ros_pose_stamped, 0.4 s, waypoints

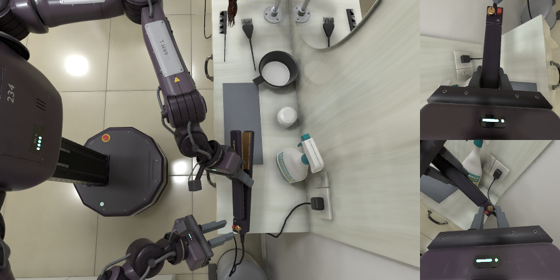R 550 -249 212, 84 18 -51, 46 -75 48, 26. L 605 -125 185, 64 -43 -64, -62 20 -75, 34. Camera 511 -171 925, 1 21 -98, 100 -2 0
right_pose: {position: {x: 0.5504, y: -0.2489, z: 0.2120}, orientation: {x: 0.801, y: 0.340, z: 0.485, w: 0.091}}
right_gripper: {position: 0.0261}
left_pose: {position: {x: 0.6052, y: -0.1254, z: 0.1849}, orientation: {x: -0.496, y: 0.758, z: -0.390, w: 0.164}}
left_gripper: {position: 0.0337}

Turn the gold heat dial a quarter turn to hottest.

right_pose: {position: {x: 0.5502, y: -0.2492, z: 0.2120}, orientation: {x: 0.801, y: 0.340, z: 0.485, w: 0.091}}
left_pose: {position: {x: 0.6065, y: -0.1256, z: 0.1859}, orientation: {x: -0.496, y: 0.757, z: -0.392, w: 0.163}}
left_gripper: {position: 0.0002}
